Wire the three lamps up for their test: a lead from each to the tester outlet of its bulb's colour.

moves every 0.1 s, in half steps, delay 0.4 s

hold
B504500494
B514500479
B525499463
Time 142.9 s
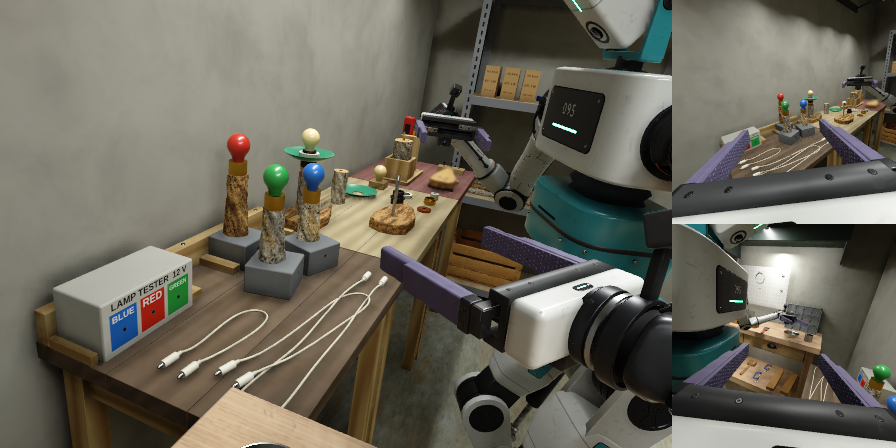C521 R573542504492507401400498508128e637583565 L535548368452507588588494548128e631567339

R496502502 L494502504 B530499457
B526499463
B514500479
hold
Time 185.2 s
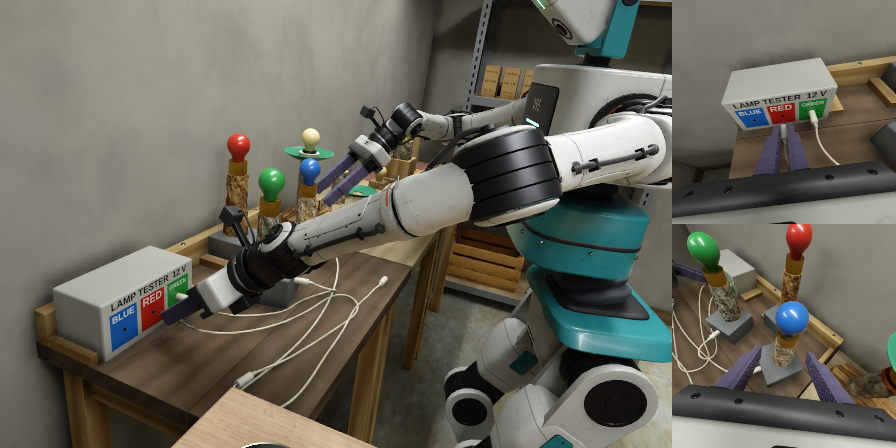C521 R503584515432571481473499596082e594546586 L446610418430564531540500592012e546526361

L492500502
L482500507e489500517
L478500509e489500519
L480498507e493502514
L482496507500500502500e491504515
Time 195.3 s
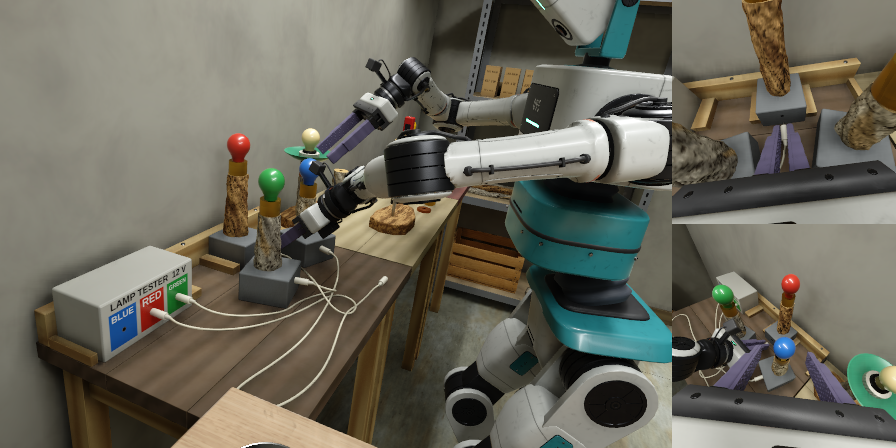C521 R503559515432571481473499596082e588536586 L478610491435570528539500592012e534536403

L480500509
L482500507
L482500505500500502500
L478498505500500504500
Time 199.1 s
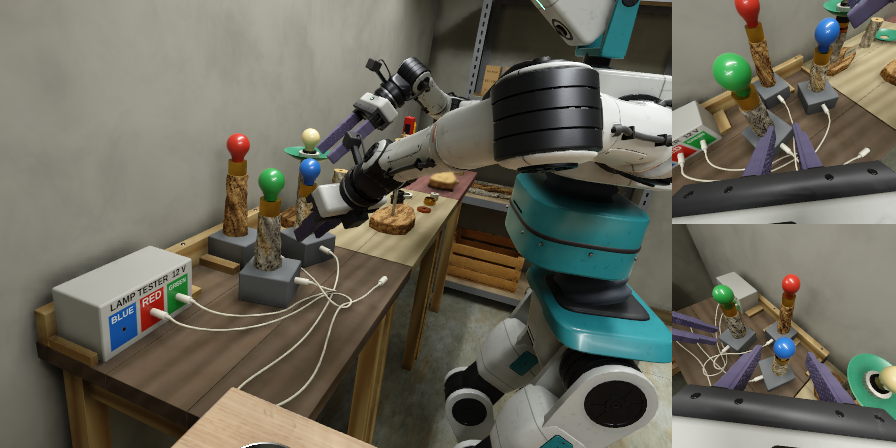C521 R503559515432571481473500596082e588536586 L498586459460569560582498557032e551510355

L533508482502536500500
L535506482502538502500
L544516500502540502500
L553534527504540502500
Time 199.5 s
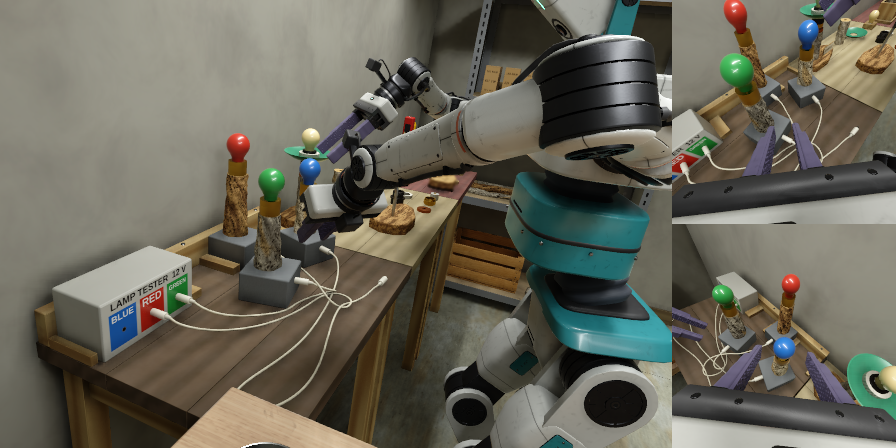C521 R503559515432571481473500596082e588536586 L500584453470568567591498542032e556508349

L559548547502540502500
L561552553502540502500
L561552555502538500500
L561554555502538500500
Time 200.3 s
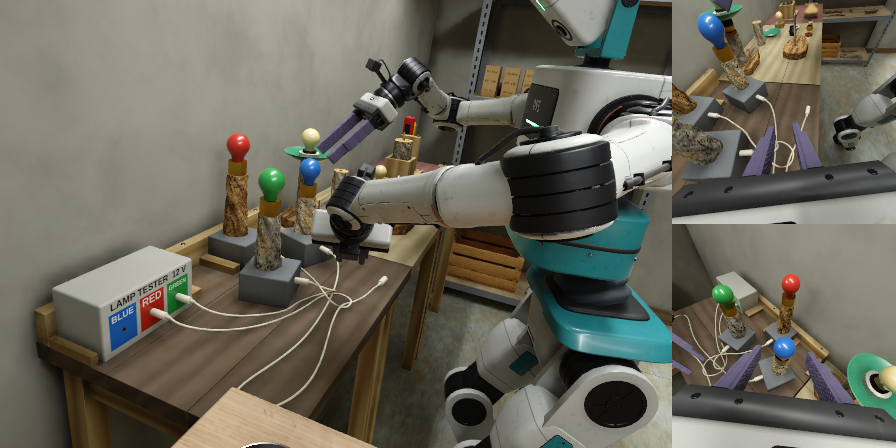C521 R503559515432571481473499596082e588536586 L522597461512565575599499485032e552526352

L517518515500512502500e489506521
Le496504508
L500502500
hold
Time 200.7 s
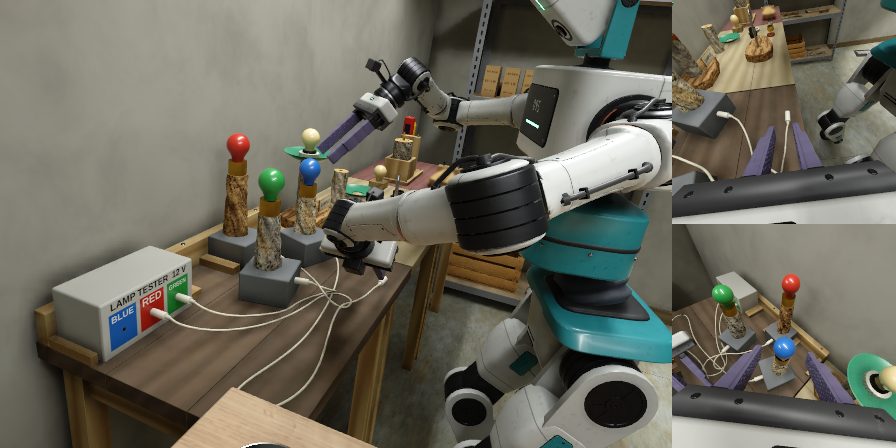C521 R503559515432571481473499596082e588536586 L534609472531564570592500460032e545535364

hold
hold
L509508520
L518518541
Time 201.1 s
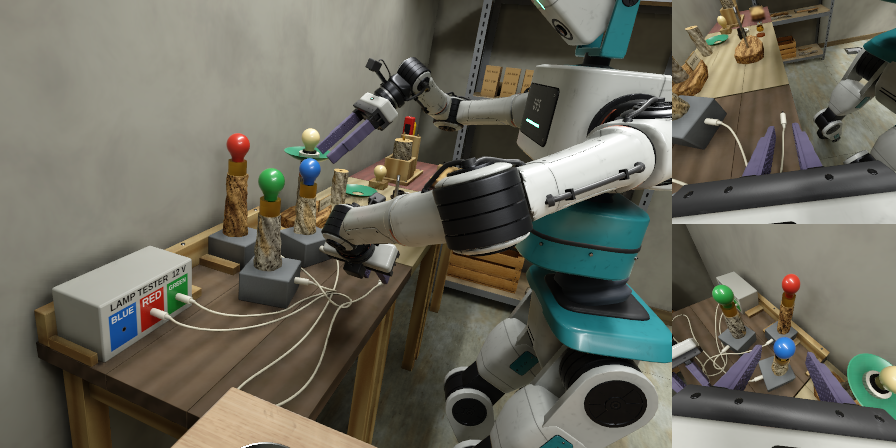C521 R503559515432571481473499596082e588536586 L536611473534564568589500455032e544536367

L523524549500502498500
L520526543500502500500
L513524527
L507518512500500500500
L502508504
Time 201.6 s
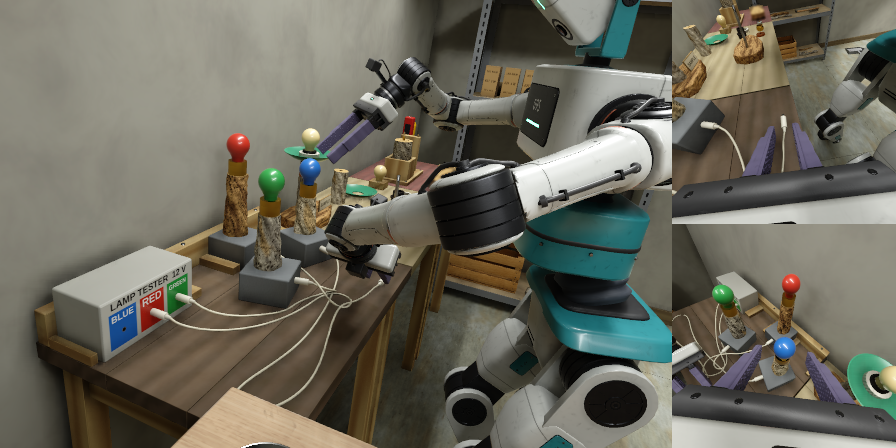C521 R503559515432571481473499596082e588536586 L538613478534564568589500455032e543537370

L500502502
hold
L500500500500500500468
hold
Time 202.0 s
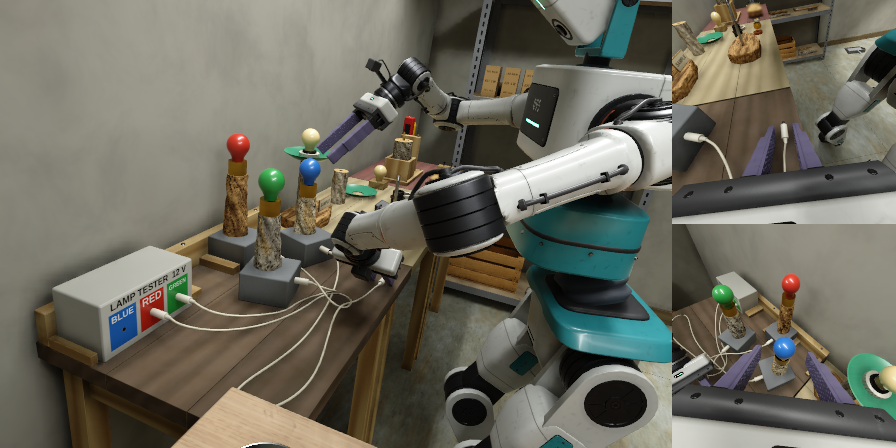C521 R503559515432571481473499596082e588536586 L542618484535564568589500454032e541541375

hold
hold
hold
hold
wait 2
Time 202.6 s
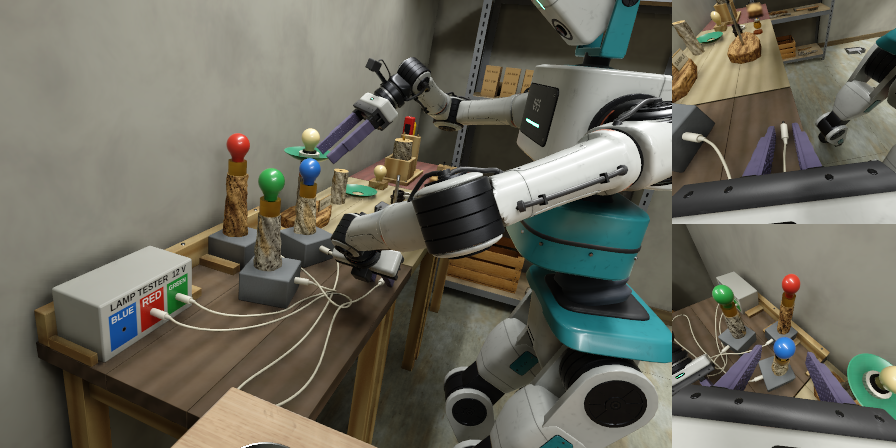C521 R503559515432571481473499596082e588536586 L542619484535564568589500454021e541541376

L492474492500496500500
L481448481500490500500e502458470
L464436462500478500500
L451440444500468500500
L440450433500464500500
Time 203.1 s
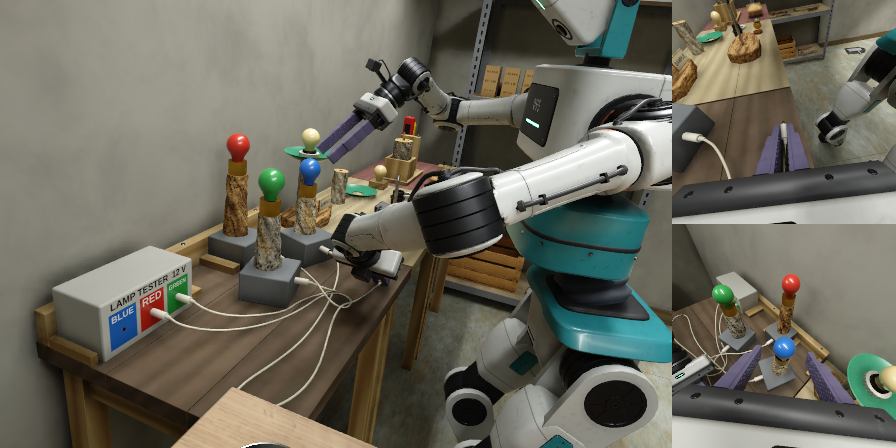C521 R503559515432571481473499596082e588536586 L542618484535564568589500454011e541541375

L438462429500464500500
L436478427500464500500
L434492423500462500500
L430504420500462500500
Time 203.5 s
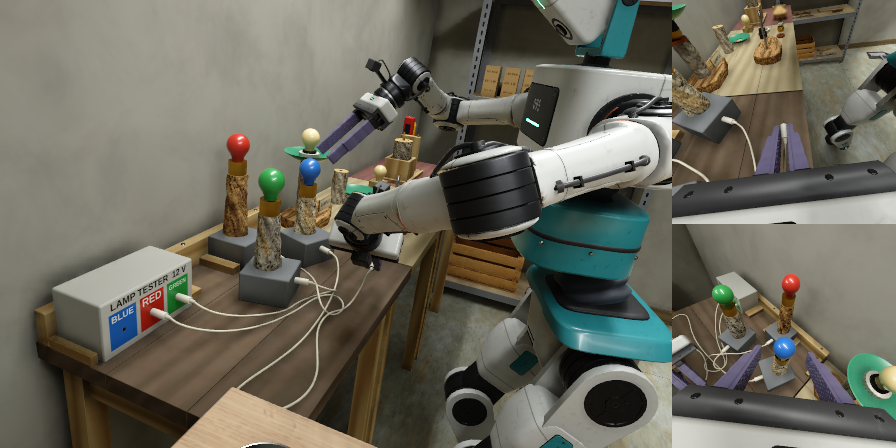C521 R503559515432571481473500596082e588536586 L532605475521564574596500472011e544531364

L428512420500464500500e534490466
L424516420500464500500e529494474
L420516420500462500500
L420510422498462500500
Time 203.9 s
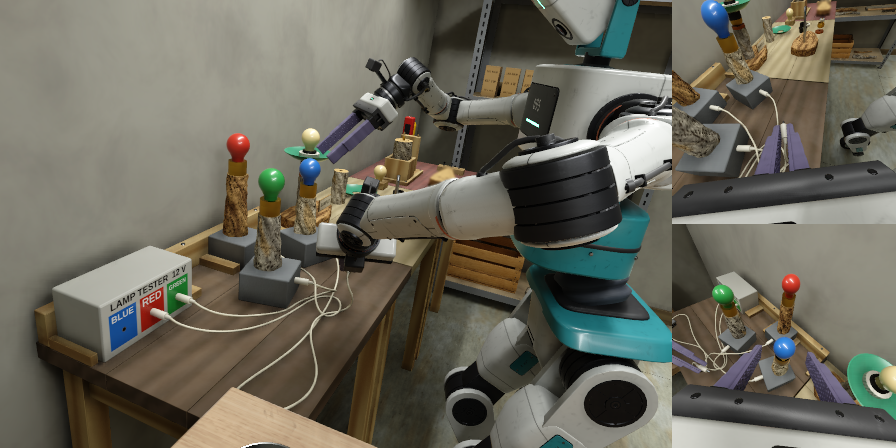C521 R503559515432571481473500596082e588536586 L518601458499564576600500501011e554526351

L418504426498462502500
L412494432500462502500
L411490437500462500500
L411486441500462500500
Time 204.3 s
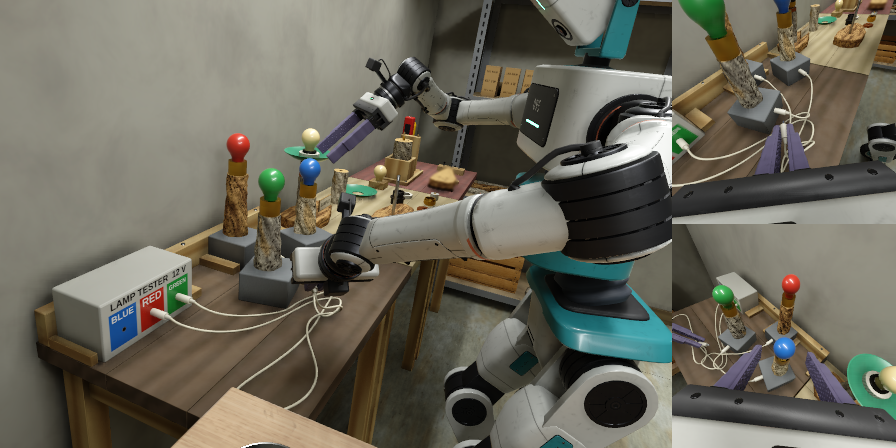C521 R503559515432571481473499596082e588536586 L501604441479564573596500528011e561525344

L409486445500462500500
L407492447500462500500
L405500449498462502500
L407512449498462502500
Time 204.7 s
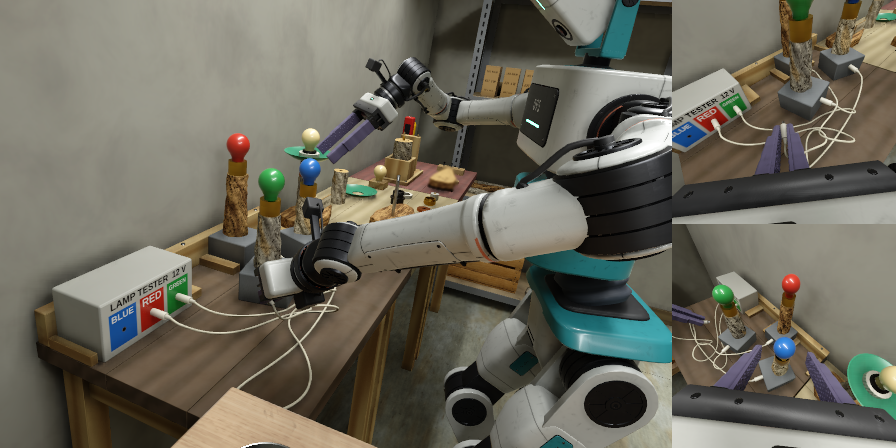C521 R503559515432571481473499596082e588536586 L481602426458564564584500554011e563524343

L407522449500462500500
L411532449500464500500
L419538452498468500500
L440530467498476500500
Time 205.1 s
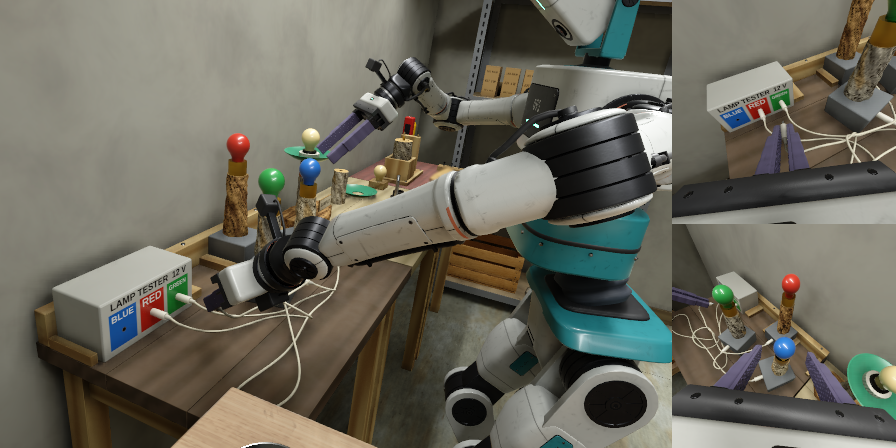C521 R503559515432571481473499596082e588536586 L461602416442564550565500576011e557519348

L465518480500484500500
L485508491
L498504496498498500500
hold
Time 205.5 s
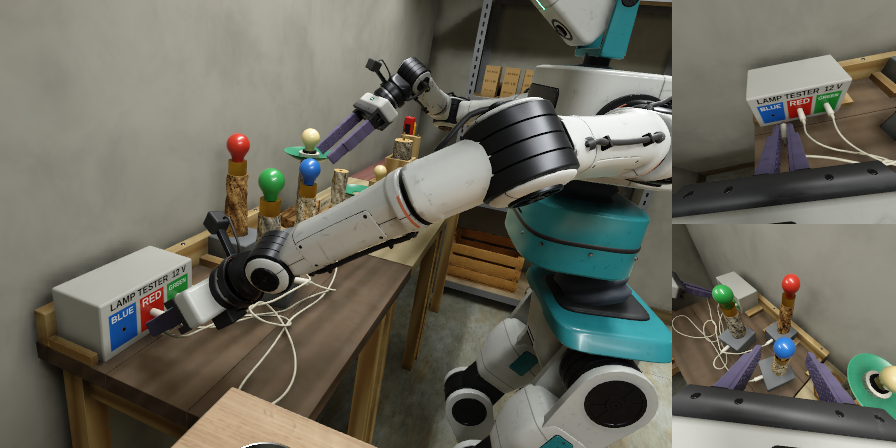C521 R503559515432571481473499596082e588536586 L443608406432565534545499589011e547520359

hold
L490498505
L480498507
L480500507
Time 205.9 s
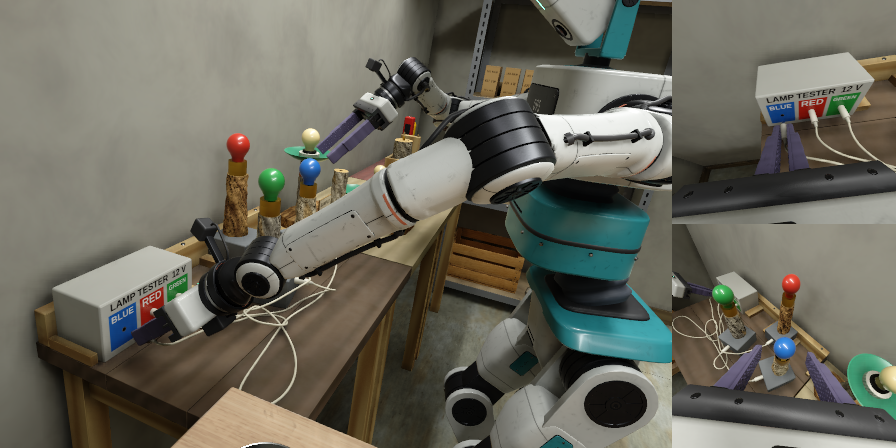C521 R503559515432571481473499596082e588536586 L440610404430564531540500592011e544521364

L482502507500500502500
L482498507500500504500
L482494509502500504500
L477492511502500506500
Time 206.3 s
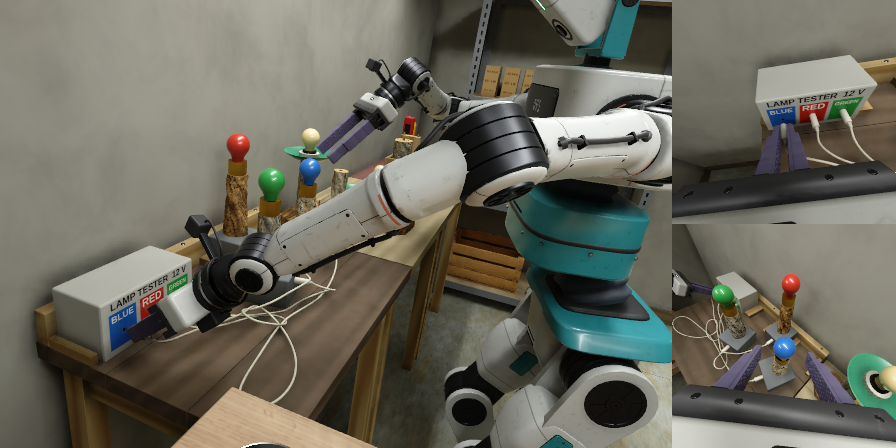C521 R503559515432571481473499596082e588536586 L437610405430565531540500592011e543522365

L473490513502500508500
hold
hold
hold
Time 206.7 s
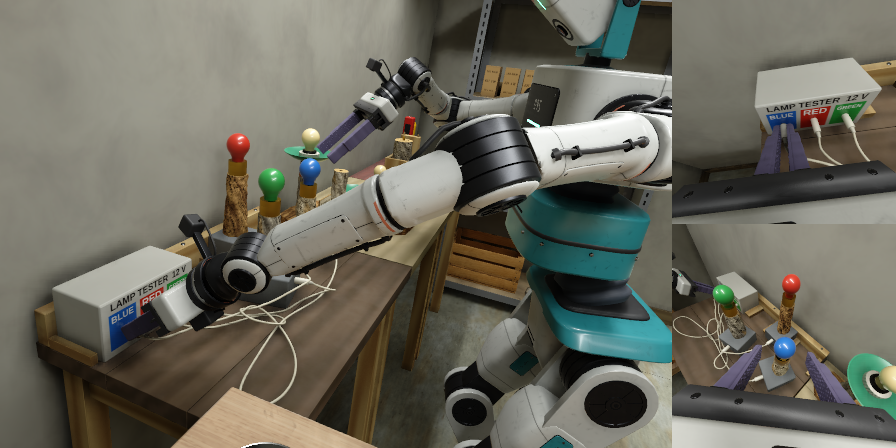C521 R503558515432571481473499596082e588536586 L435610406430564531540500592012e542525366

L486490507500500504500
L494492504500500502500
L498496500
L502498500500500500500
L502498500
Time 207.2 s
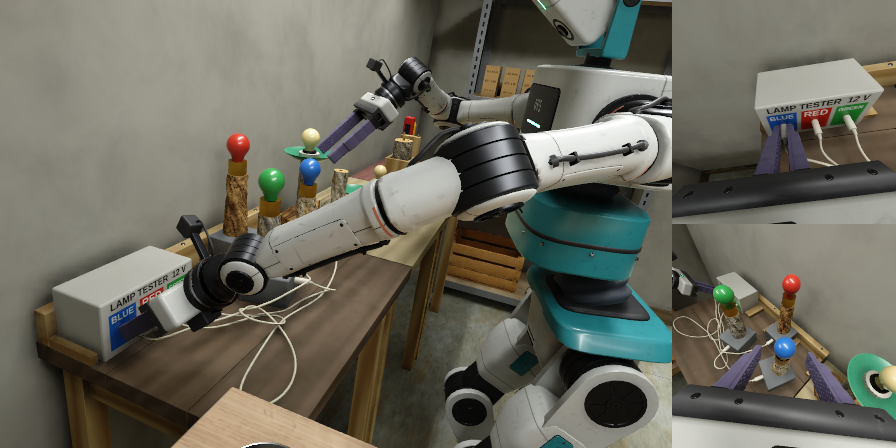C521 R503558515432571481473499596082e588536586 L434610406429564531540500592012e542527367

L502498500
hold
hold
L502498498500500500513
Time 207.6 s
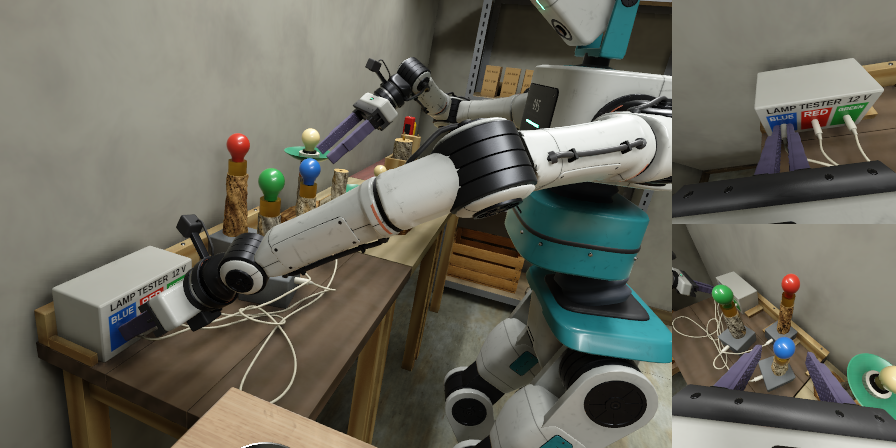C521 R502559515432571481473499596082e588536586 L434610406430564531540500592012e542525367

hold
hold
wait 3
L510492497
L530474490
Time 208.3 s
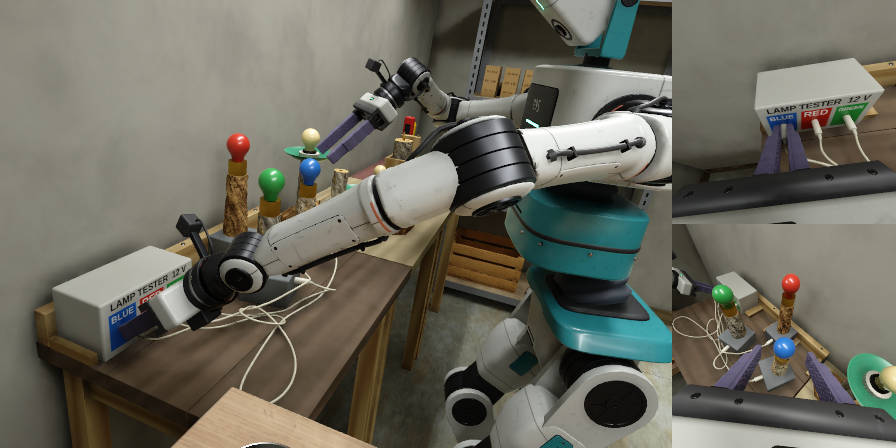C521 R502559515432571481473500596082e588536586 L434610406430564531540500592012e542525367

L538470490
L532480498
L522492507
L520492509
